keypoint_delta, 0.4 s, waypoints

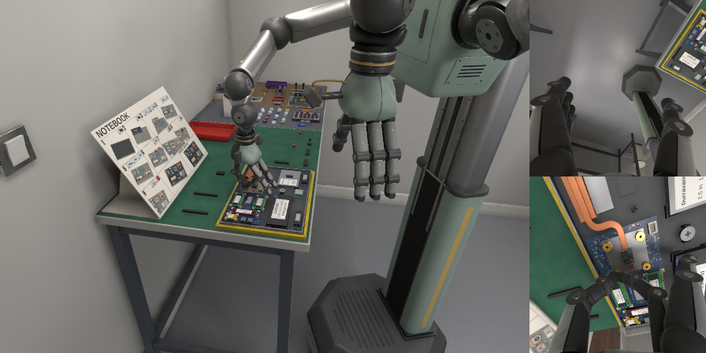R -56 572 896, 0 100 0, 91 0 -42, 0, tips 0 -7 144, 23 91 139, 0 6 144, -23 91 138. L 145 261 467, 0 100 0, -17 0 98, 126, tips 0 76 145, 23 -74 147, 0 -74 147, -23 -74 147. Base. Camera 620, 0 52 85, 100 0 0

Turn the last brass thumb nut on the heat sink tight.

R499510499515499512488499490t500503499i500505496m500496500r500500500 L498500500501501500501500500 B500500500
